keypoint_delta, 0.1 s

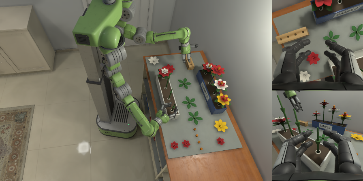R 278 1154 593, 69 10 72, 72 -1 -69, 30, tips 18 -23 147, 18 23 147, -18 23 147, -18 -23 147. L 428 1099 1001, 34 94 -6, -19 0 -98, 40, tips 18 28 147, 18 -28 147, -18 -28 147, -18 28 147. Base. Camera 1314, 2 85 53, 100 -2 0

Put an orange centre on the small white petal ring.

R495495479504510498508512489t500501500i500500500m500501500r500500500 L500500500501500504499500495t500500500i500500500m500500500r500500500 B500500500
